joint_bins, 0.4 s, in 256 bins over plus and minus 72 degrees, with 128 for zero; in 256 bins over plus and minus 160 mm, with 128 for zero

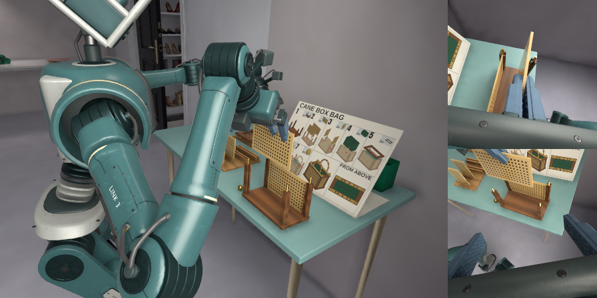R joints 26 66 21 132 -76 96 4, 352 -277 1121, 50 50 -71, 71 -70 1, 110. L joints 92 21 -83 90 -81 53 -10, 500 -95 1044, 15 -69 -71, -98 -22 0, 3. Torso joints 358. Base. Camera 107 -795 1321, 29 87 -40, 95 -31 2

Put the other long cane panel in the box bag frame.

128 128 128 128 128 128 128 255 130 121 126 130 122 125 139 1 128 128 128 128
